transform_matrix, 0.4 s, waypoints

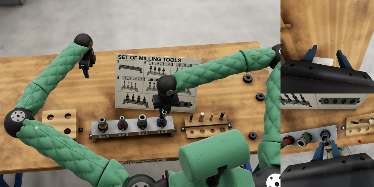R 507 114 987, 0 0 -100, 10 -99 0, 24. L 802 478 952, 0 0 -100, 97 -23 0, 65. Base. Camera -387 272 2426, 57 -3 -82, -5 -100 0
right matrix: 0.995 0.101 -0.001 0.507 0.101 -0.995 -0.004 0.114 -0.002 0.004 -1.000 0.987; gripper: 0.024
left matrix: 0.232 0.973 0.003 0.802 0.973 -0.232 -0.004 0.478 -0.004 0.004 -1.000 0.952; gripper: 0.065
base: 0.000 0.000 0.000

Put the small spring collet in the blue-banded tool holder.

right matrix: 0.995 0.101 -0.001 0.509 0.101 -0.995 0.001 0.122 0.000 -0.001 -1.000 0.962; gripper: 0.001
left matrix: 0.232 0.973 0.003 0.803 0.973 -0.232 -0.004 0.477 -0.003 0.004 -1.000 0.952
base: 0.000 0.000 0.001
